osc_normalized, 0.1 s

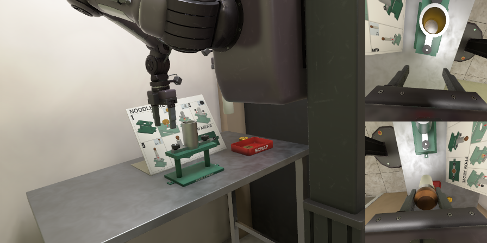R 466 -228 318, 0 0 -100, 100 1 0, 45. L 469 78 226, 1 0 -100, -99 -10 -1, 80. Base. Camera -367 558 421, 82 -54 -20, -57 -81 -11

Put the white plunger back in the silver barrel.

[0.003, 0.120, 0.052, 0.000, 0.000, 0.000, 0.45, -0.009, 0.058, 0.026, 0.001, -0.001, 0.320, -0.45, 0.000, 0.000, 0.000]
